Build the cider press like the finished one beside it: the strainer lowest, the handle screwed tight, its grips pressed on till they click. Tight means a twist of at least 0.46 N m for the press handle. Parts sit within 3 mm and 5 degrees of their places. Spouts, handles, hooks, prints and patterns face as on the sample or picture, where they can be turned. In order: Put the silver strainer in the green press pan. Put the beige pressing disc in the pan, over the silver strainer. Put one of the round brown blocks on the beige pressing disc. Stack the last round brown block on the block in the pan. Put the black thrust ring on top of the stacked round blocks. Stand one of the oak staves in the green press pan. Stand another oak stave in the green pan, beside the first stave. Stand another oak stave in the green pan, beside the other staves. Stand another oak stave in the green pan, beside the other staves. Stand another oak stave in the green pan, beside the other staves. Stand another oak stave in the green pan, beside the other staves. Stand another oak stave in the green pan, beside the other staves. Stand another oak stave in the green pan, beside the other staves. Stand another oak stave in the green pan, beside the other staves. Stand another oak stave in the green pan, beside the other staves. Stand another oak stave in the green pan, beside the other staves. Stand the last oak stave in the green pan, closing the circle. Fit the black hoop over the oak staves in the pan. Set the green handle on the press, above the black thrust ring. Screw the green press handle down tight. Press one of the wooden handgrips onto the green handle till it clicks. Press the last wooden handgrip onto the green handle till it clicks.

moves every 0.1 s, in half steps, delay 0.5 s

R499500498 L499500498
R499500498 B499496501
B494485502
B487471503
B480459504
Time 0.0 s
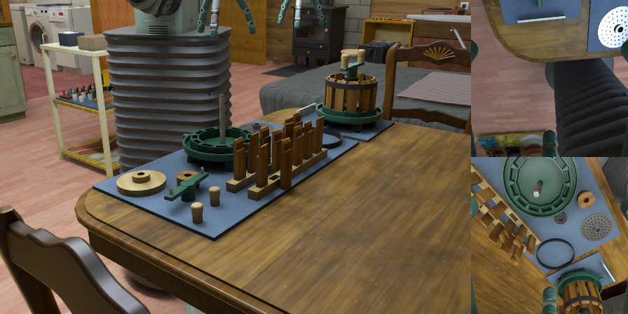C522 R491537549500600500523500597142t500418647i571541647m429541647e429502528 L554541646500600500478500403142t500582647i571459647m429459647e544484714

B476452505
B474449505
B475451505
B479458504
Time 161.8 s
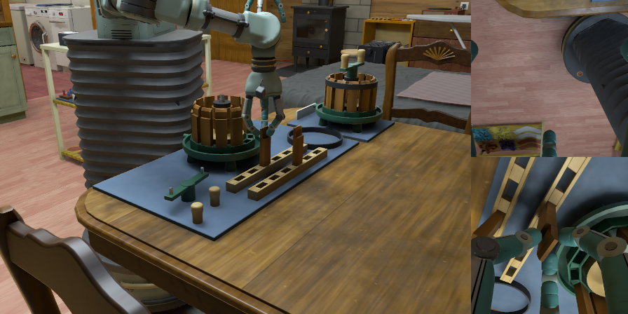C522 R517594516501600499421502561019t500483647i515509647m485509647e449515504 L523541670500600500480500402142t500582647i571459647m429459647e506485738

Rt500509496i491494495m508495495
Rt500522489i476486485m520487484
Rt500532479i466480471m530481470
R498496501t500533477i469480470m530479468
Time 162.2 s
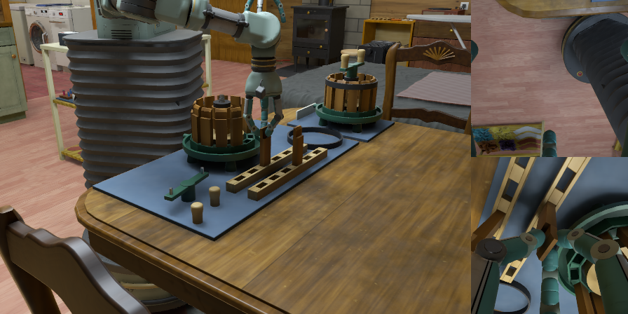C522 R517594516501600499421502561011t500486648i512507648m489507648e449515504 L523541670500600500480500402142t500582647i571459647m429459647e506485738

R498486501i469480469m529479469
R497470499t500530479m531479468
R497442499
R499420503
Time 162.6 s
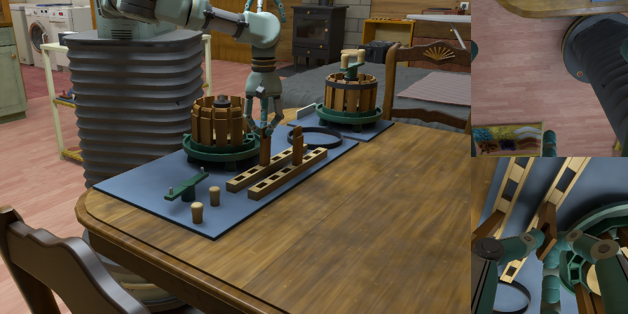C522 R517594516501600499421502561003t500487646i506506644m495506645e450515504 L523541670500600500480500402142t500582647i571459647m429459647e506485738

R499414522500496500500
R500422547500492500500
R485438571500486500500
R467456581500484500500
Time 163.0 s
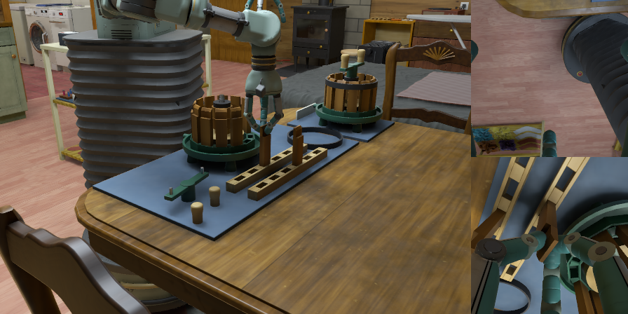C522 R517591516501600499421502561002t500488646i505506644m495506645e449513504 L523541670500600500480500402142t500582647i571459647m429459647e506485738

R450476572500484500500
R443492553500486500500
R456500529502490499500
R475502514
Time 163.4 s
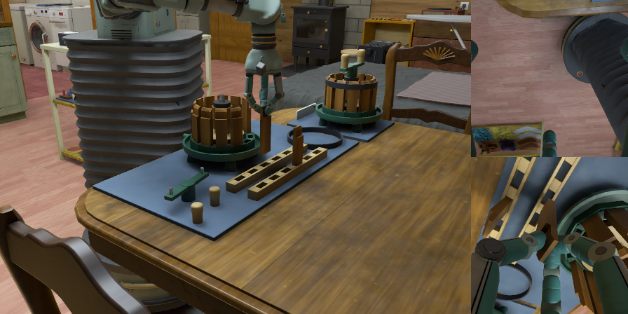C522 R517578521502600499419502559002t500488646i505506644m495506645e449507504 L523541670500600500480500402142t500582647i571459647m429459647e506485738

hold
R496500502501500502500
R498498501
hold
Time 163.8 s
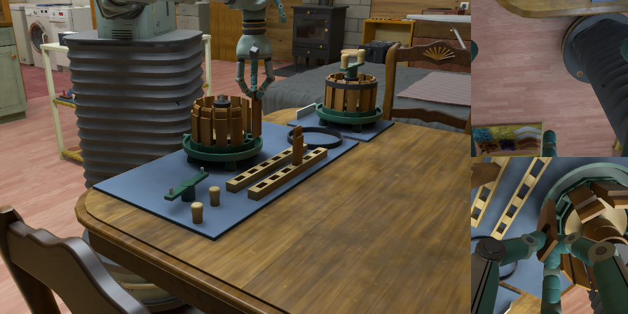C522 R510574531502600498415502552002t500488646i505506644m495506645e446506503 L523541670500600500480500402142t500582647i571459647m429459647e506485738

hold
R493500499
R490504498499500498500
R485510496
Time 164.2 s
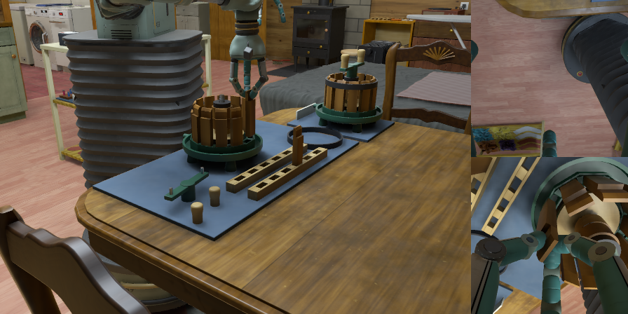C522 R508575533502600499413502550002t500488646i505506644m495506645e444506502 L523541670500600500480500402142t500582647i571459647m429459647e506485738

R483514497497498499500
R486518498
R491522500
R496528500
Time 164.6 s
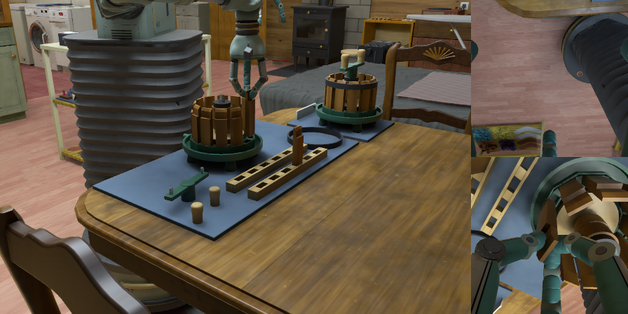C522 R507575533501600499413502550002t500488646i505506644m495506645e444506502 L523541670500600500480500402142t500582647i571459647m429459647e506485738

R498532501
R498530501
R498522501
R497512499
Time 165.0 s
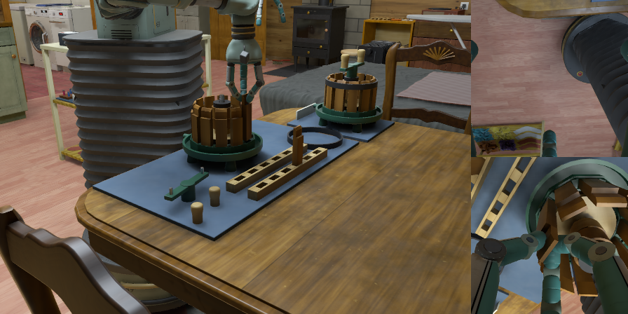C522 R505578533502600498413503549002t500488646i505506644m495506645e442508502 L523541670500600500480500402142t500582647i571459647m429459647e506485738

hold
hold
hold
Rt500524485i476483478m525483477
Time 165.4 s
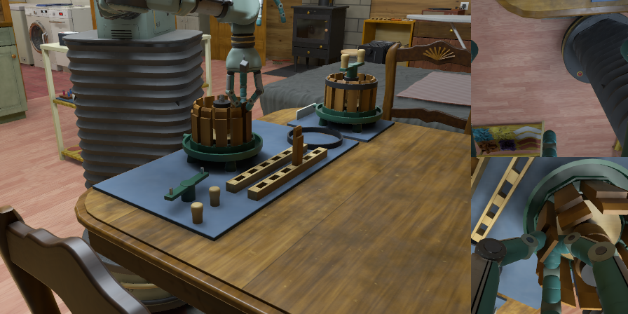C522 R505583533502600498413503549002t500488646i505506644m495506645e443510501 L523541670500600500480500402142t500582647i571459647m429459647e506485738

Rt500508496i491494494m509494494
Rt500499500i501500500m499500500
Rt500498500i502501500m498501500
Rt500497500i502501500m498501500
Rt500497500i503502500m497502500
Rt500493499i507503501m492503500
Rt500494500i508503502m491503501
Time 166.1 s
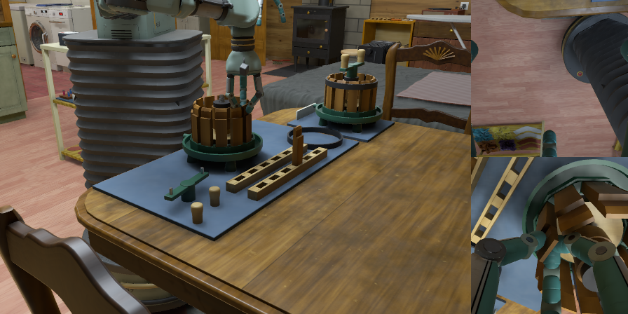C522 R505584533502600498413503549004t500487646i506506645m494506645e443511501 L523541670500600500480500402142t500582647i571459647m429459647e506485738

Rt500497500i507502502
Ri505501501m495501501
R498496501
R498484501e504486503
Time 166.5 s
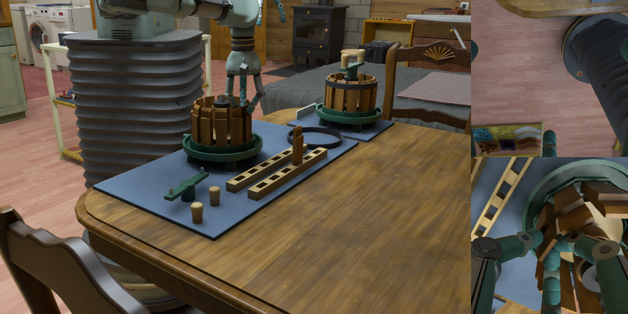C522 R505584533502600498413503549013t500482646i509508645m491508645e443511501 L523541670500600500480500402142t500582647i571459647m429459647e506485738

R500466500
R505440497499502498500
R516424497t500499500i502500500m498501500
R549436492500506500500
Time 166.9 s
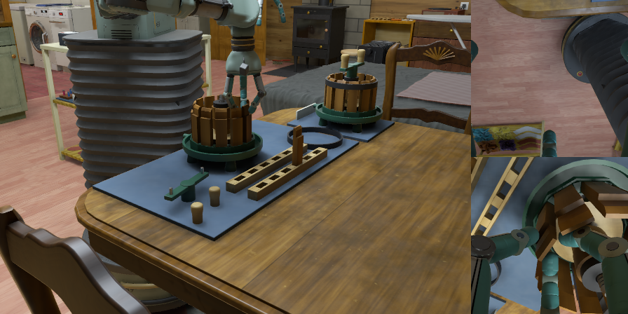C522 R505584533502600498413503549024t500479646i516510646m483510646e443511501 L523541670500600500480500402142t500582647i571459647m429459647e506485738

R584462487503508501500
R607496479503512501500
R613520467502512499500
R603536447500514500500
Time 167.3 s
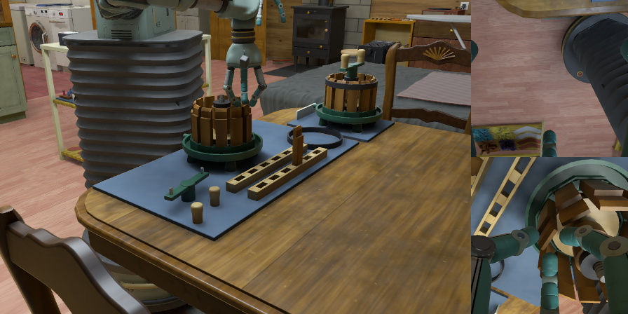C522 R506578533502600498413503550025t500479646i517511646m483510647e443508502 L523541670500600500480500402142t500582647i571459647m429459647e506485738

R590544432500514500500
R569552430500512500500
R551554443499508498500
R528540465499504498500
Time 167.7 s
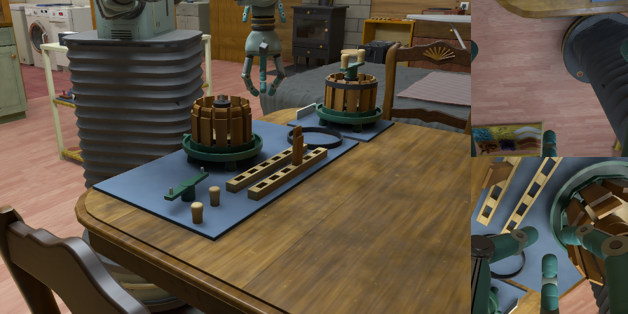C522 R522573529502600499416502555028t500478646i519511646m481511647e455505508 L524541670500600500480500402142t500582647i571459647m429459647e506485738

R512522483
hold
hold
hold
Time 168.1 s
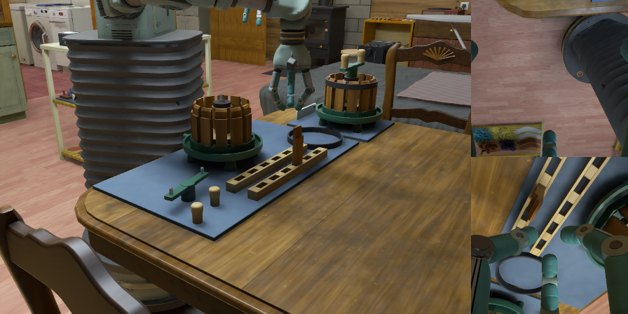C522 R536582519501600499421501561028t500478646i519511646m481511647e466510514 L523541670500600500480500402142t500582647i571459647m429459647e506485738

R497506499
R497516499
R498532501
R498542501
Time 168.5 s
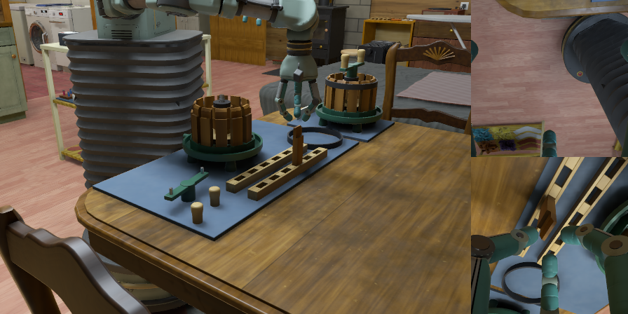C522 R538585517501600499421502561028t500478646i519511646m481511647e468512515 L523541670500600500480500402142t500582647i571459647m429459647e506485738

R498542501
R499532498
R497520499
hold
hold
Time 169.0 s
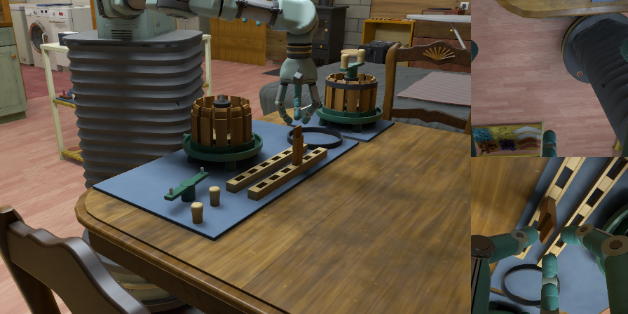C522 R538588517501600499421502561028t500478646i519511646m481511647e468515515 L523541670500600500480500402142t500582647i571459647m429459647e506485738

Rt500504500i497498500m503498500
Rt500505500i496498500m504497500
Ri496498500
Rt500505500i496498500m504497500
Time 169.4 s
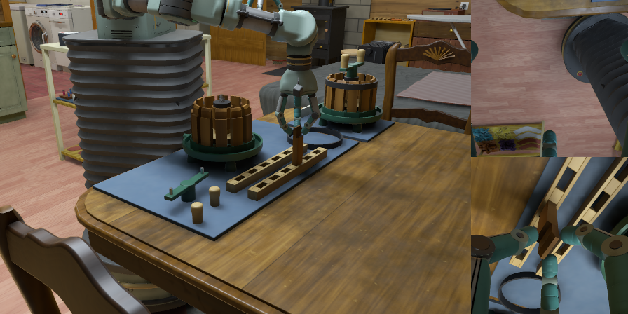C522 R538593517501600499421502561028t500478646i519511646m481511647e469518516 L523541670500600500480500402142t500582647i571459647m429459647e506485738

Rt500505500i496498500m505498500
Rt500505500i496498500m505498500
Rt500501500i496498500m505497500
Rt500499500i500500499m505497500
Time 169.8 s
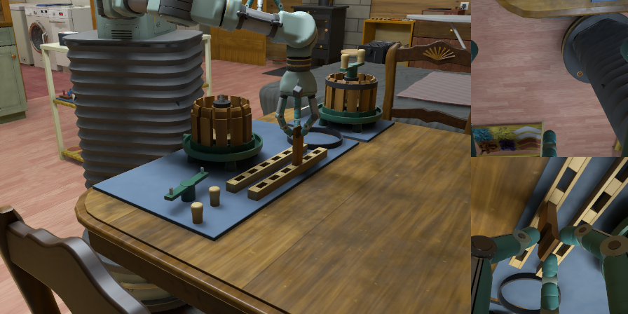C522 R538594517501600499421502561022t500482647i517509647m483510647e468518516 L523541670500600500480500402142t500582647i571459647m429459647e506485738

Ri501500499m505496499
Rt500502499i499499499m502498499
Rt500514493i484491491m514491490
Rt500525485i471483479m528483477
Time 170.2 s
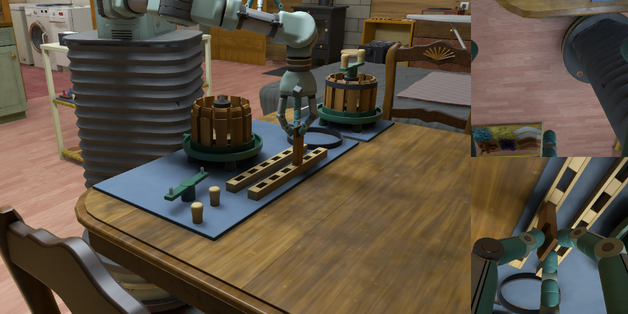C522 R538594517501600499421502561013t500486647i513508647m488508647e468518516 L523541670500600500480500402142t500582647i571459647m429459647e506485738

R497496499t500532478i465479468m535479465
R497484499i471480472m531479468
R498466501i470481471m531480468
R496438502500498500500
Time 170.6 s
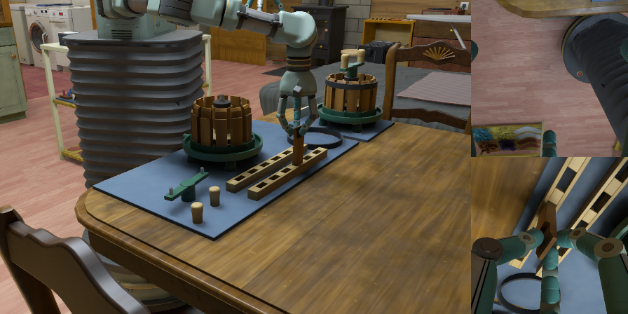C522 R538594517501600499421502561011t500485647i512507646m491506647e468518516 L523541670500600500480500402142t500582647i571459647m429459647e506485738

R493416508500496500500
R481412522500486500500t500529480i471480471
R469424539500476500500
R456442553500466500500
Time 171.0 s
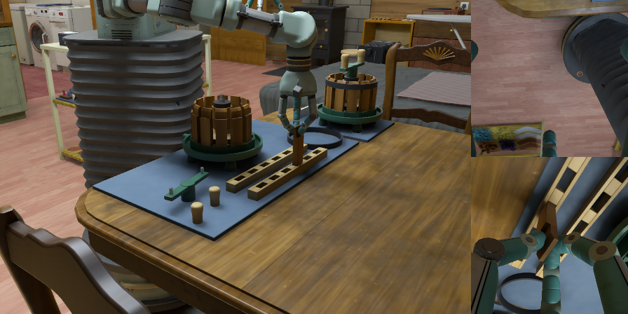C522 R538593517501600499421502561002t500488646i505506643m495505645e468517515 L523541670500600500480500402142t500582647i571459647m429459647e506485738

R446454565500458500500
R443462573500454500500
R440464574501452502500
R438468571501452502500
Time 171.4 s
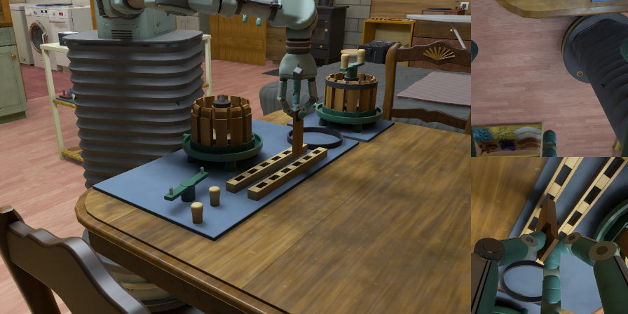C522 R537582518502600499419502559002t500488646i505506643m495506645e466511514 L523541670500600500480500402142t500582647i571459647m429459647e506485738

R435472563501452502500e473476488
R430486548500456500500e466482485
R428500531502460499500
R446524516502472499500
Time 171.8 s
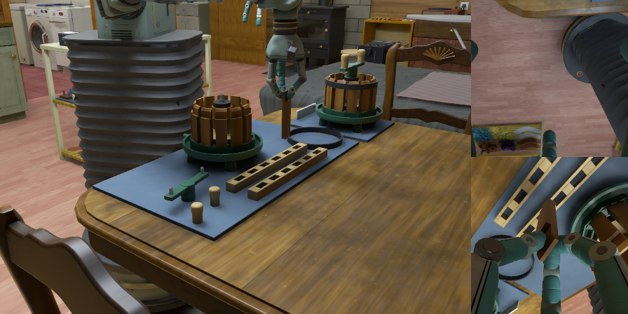C522 R528572530502600499407503536002t500488646i505506643m495506645e459504510 L523541670500600500480500402142t500582647i571459647m429459647e506485738

R469538505
R487534501501496502500
hold
hold
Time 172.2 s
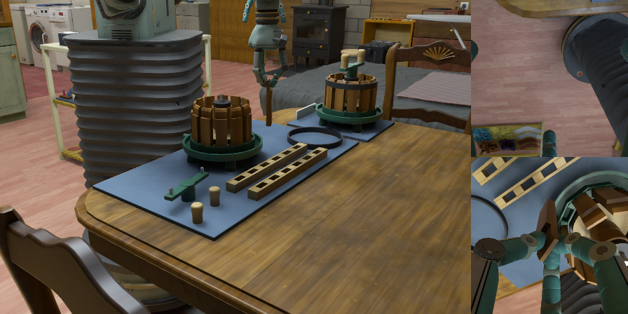C522 R517569540502600499400502509002t500488646i505506643m495506645e453501507 L523541670500600500480500402142t500582647i571459647m429459647e506485738

hold
hold
R496500500
R489502501499500498500
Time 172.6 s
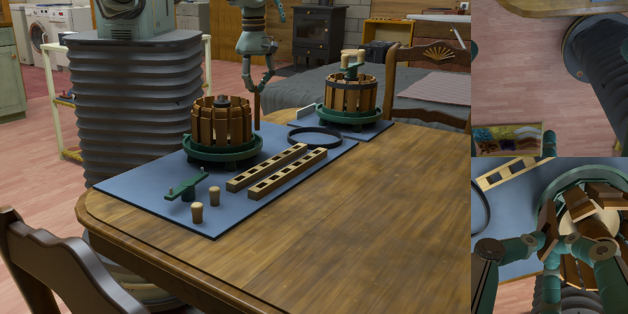C522 R512574541502600500400502500002t500488646i505506643m495506645e451503506 L523541670500600500480500402142t500582647i571459647m429459647e506485738

R478506501
R471510500496500497500
R474514501
R482520499
R491528500
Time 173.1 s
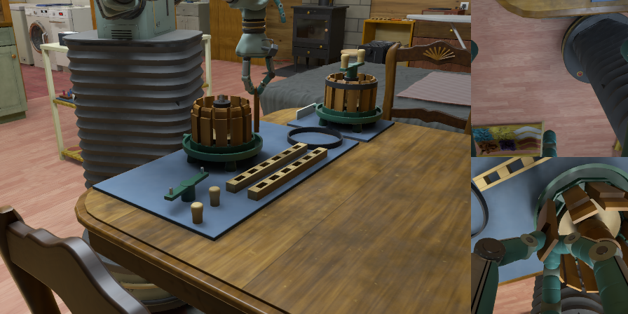C522 R512575542502600500400502500002t500488646i505506643m495506645e451504506 L523541670500600500480500402142t500582647i571459647m429459647e506485738

R496534500
R497534499
R497528499
R497518499
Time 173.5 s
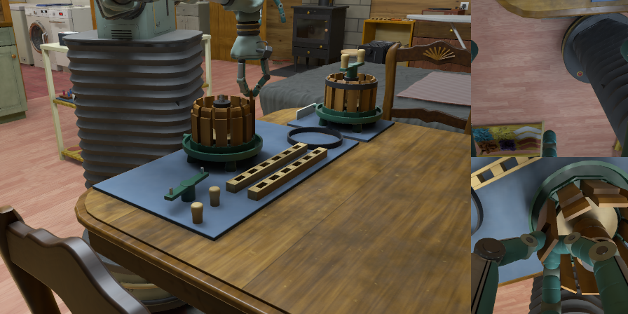C522 R508577542503600498400503500002t500488646i505506643m495506645e448505504 L523541670500600500480500402142t500582647i571459647m429459647e506485738

hold
hold
hold
Rt500523486i477484480m525483478
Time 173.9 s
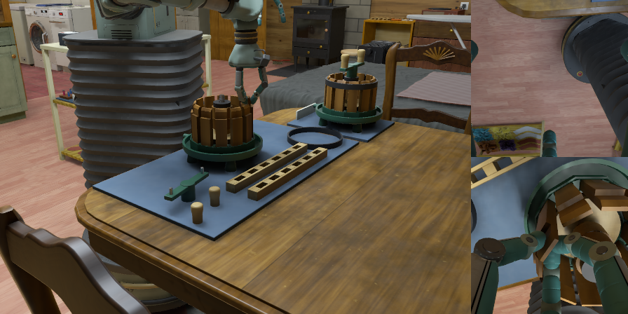C522 R507582542503600498400503500002t500488646i505506643m495506645e449507504 L523541670500600500480500402142t500582647i571459647m429459647e506485738

Rt500508496i491494494m509494494
Rt500499500i501500500m499500500
Rt500498500i502501500m498501500
Rt500497500i502501500m498501500
Rt500497500i503502500m497502500
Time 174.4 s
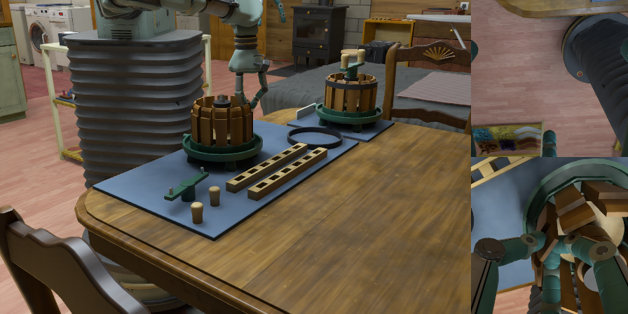C522 R507584542503600498400503500002t500488646i505506643m495506645e449509504 L523541670500600500480500402142t500582647i571459647m429459647e506485738

Rt500494500i507503502m492503501
Ri508503502m491503501
Rt500497500i507502502
Ri505501501
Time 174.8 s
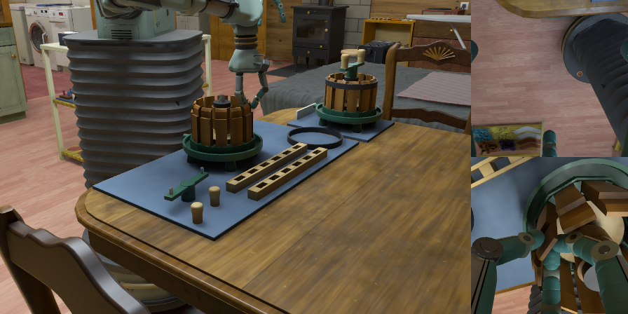C522 R507584542503600498400503500007t500485646i507507644m493507645e449509504 L523541670500600500480500402142t500582647i571459647m429459647e506485738

R498496501m498500500
R498484501
R498466501m499500500
R499436498
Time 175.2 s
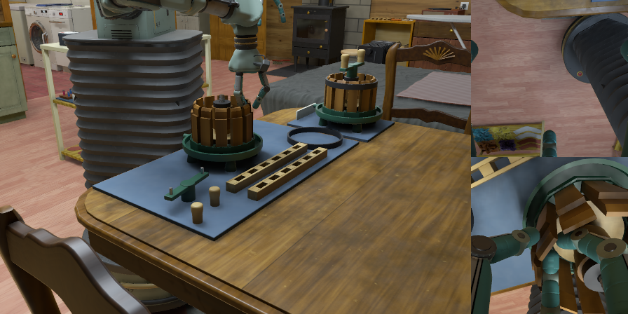C522 R507584542503600498400503500022t500479646i514510646m485510646e449509504 L523541670500600500480500402142t500582647i571459647m429459647e506485738

R504412500
R524410504500504500500
R552426513500506500500t500496500i505502500m495503500
R586456524501510502500t500487500i512507500m488507500
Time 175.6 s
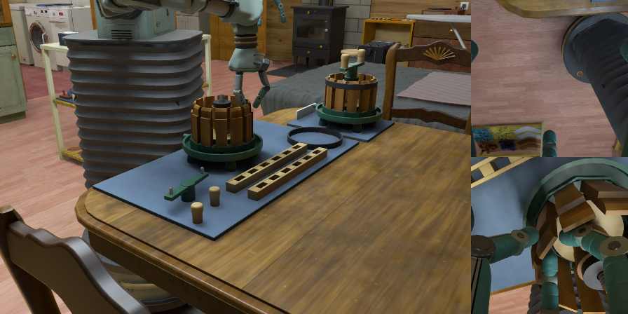C522 R507582542503600498400503500024t500479646i517510646m483510646e449508504 L523541670500600500480500402142t500582647i571459647m429459647e506485738

R610480537501512502500t500479500i519511500m481511500
R617498556501514502500t500474500i523513500m477513500
R613510571500514500500t500473500i525514500m476514500
R600530577502516499500t500473500i525514500m475514500
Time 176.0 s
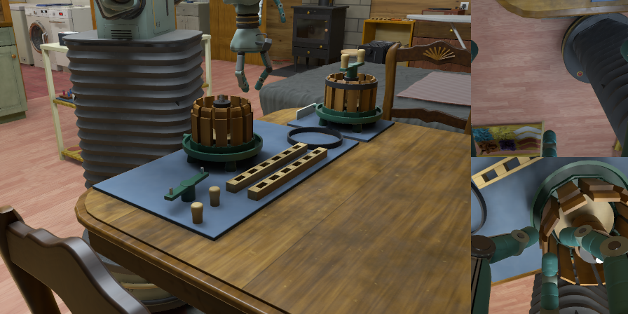C522 R511569542503600498400503502026t500479646i518510646m482511646e450501506 L523540670500600500480500402142t500582647i571459647m429459647e506485738

R591550577502516499500t500475500i525515500m475514500
R582572572502516499500t500477501i523513500m477513500
R579584571502514499500t500486500
R579592569500514500500t500492499
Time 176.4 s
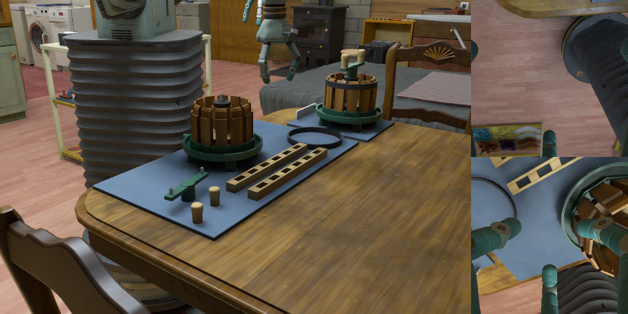C522 R530567551501600499400501509079t500451647i541523647m459524647e468500518 L524541670500600500480500402142t500582647i571459647m429459647e506485738

R578594568500514500500t500495499
R567596559500514500500t500497499
R553598548502512499500
R534600530
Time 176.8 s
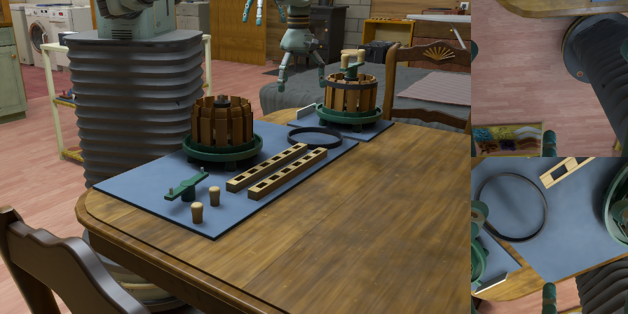C522 R546578564501600499402501518142t500422648i569540647m431540647e483507532 L523541670500600500480500402142t500582647i571459647m429459647e506485738

R518596516
R504578505
R500556500
R497530499
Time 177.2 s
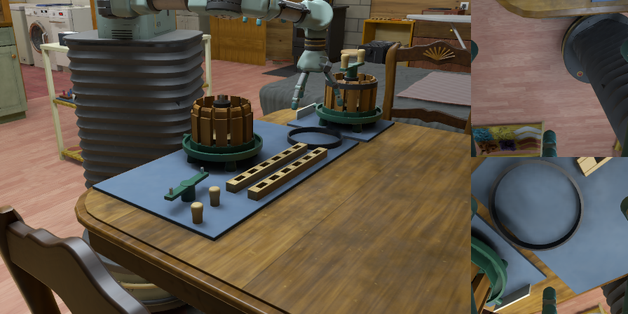C522 R557592574499600500403500526142t500418646i571541647m429541647e493516545 L524541670500600500480500402142t500582647i571459647m429459647e506485738

hold
hold
hold
hold
